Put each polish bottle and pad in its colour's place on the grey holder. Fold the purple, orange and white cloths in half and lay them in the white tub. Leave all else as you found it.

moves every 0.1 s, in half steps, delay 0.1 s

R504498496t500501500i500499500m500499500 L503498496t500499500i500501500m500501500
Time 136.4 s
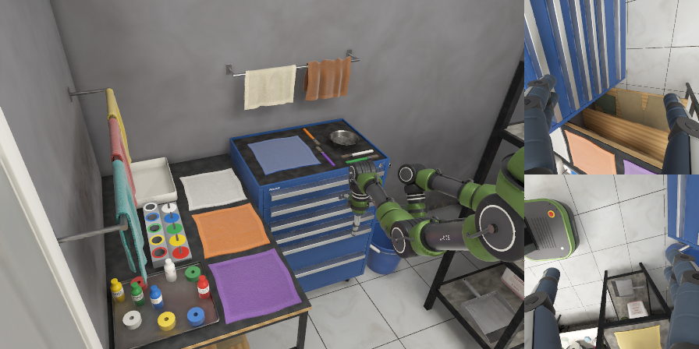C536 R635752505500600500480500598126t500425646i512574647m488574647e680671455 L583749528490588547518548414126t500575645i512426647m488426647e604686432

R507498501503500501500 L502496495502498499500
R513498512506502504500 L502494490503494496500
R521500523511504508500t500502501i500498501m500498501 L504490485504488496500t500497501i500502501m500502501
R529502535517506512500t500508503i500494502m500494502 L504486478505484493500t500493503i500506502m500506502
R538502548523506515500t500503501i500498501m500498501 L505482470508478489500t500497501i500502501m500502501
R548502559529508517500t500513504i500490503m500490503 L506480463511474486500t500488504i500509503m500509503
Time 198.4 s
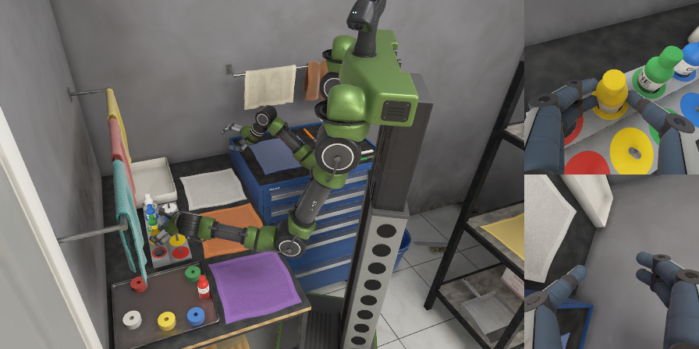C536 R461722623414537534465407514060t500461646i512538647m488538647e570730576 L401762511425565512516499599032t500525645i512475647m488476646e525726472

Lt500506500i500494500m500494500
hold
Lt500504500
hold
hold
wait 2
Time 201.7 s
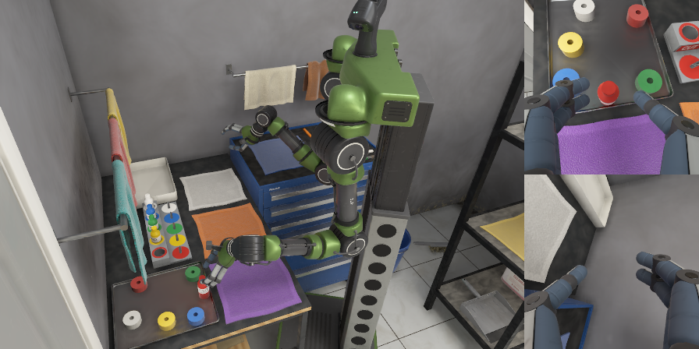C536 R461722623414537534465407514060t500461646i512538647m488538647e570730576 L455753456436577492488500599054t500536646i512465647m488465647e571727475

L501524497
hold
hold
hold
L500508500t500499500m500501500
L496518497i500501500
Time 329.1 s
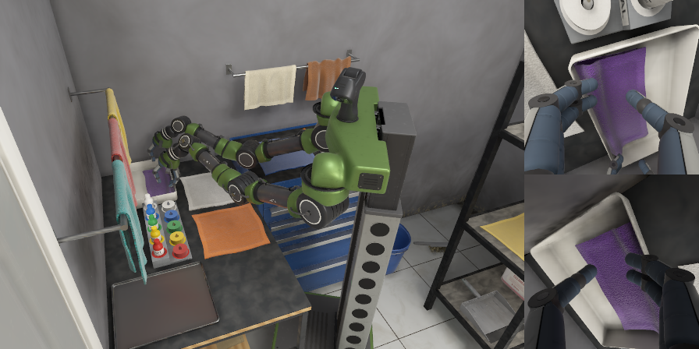C536 R375758634472596501596528499035t500473646i512525647m488526647e487730605 L392757591472596499404472496035t500527646i512475647m488475647e485720531

R509464500499494507500t500493500i500507500m500507500 L511466499499496507500t500507500i500493500m500493500
R509462500501494506500 L509464500500494504500
R509472500 L508472498500496504500
hold
R504494498
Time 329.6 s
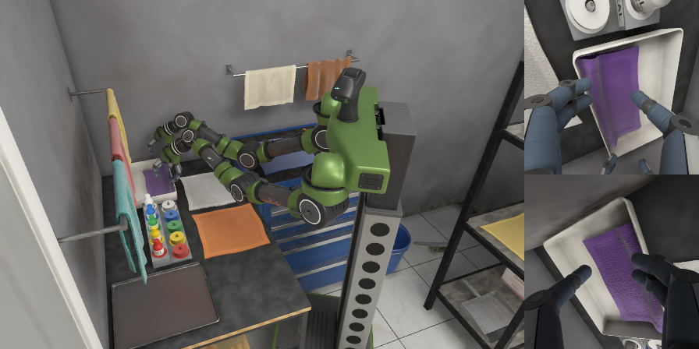C536 R376752635468595500595532502049t500466646i512532647m488533647e488732606 L393751592468595498405468493049t500534646i512468647m488468647e486721532

hold
hold
R510490493500498500500 L508490494501498497500
R517482489499496498500 L516482492
R528470484499494498500 L527470487501496497500
R535462480500492496500 L536464482500494496500
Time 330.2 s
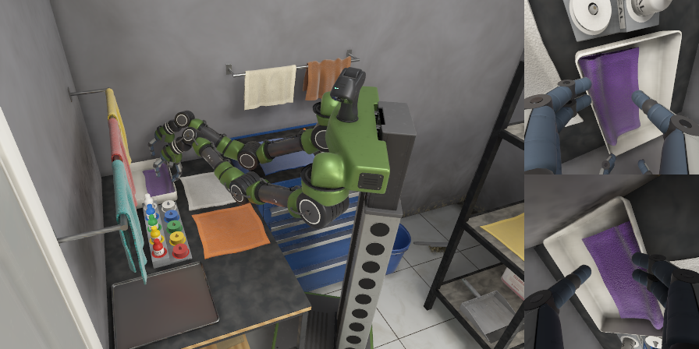C536 R378750634469595499595531503050t500466646i512533647m488533647e488732606 L394750591469595498405469492049t500534646i512467647m488467647e487721532

R542454477500488496500 L544454476500492496500
R547448474501486493500 L547450474501492493500
R547450474501486493500 L547452474501492493500
R544454476501488493500 L543454478501492493500
R537462479500490496500 L536464482
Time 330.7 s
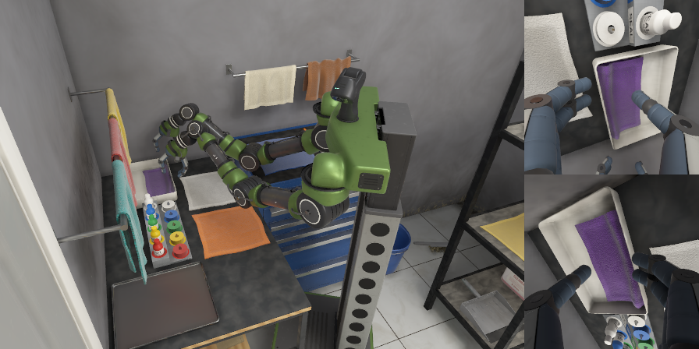C536 R386741630472596497595528511050t500466646i512533647m488533647e489734606 L403741587473596497405472487049t500534646i512467647m488467647e489726532

R529470486 L529472486500496496500
R518482491499496498500 L517482489
L508490494499498498500
hold
hold
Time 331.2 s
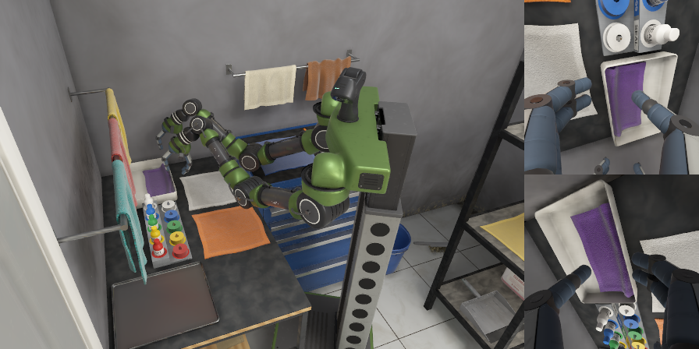C536 R391736628474596496595526515050t500466646i512533647m488533647e490735606 L407736585475597496404475485049t500534646i512467647m488467647e490727532

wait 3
L503500496
Re500490500 Le501492497
Re504486498 Le501488497
Re505482497 Le502484495
Re507482496 Le502482495
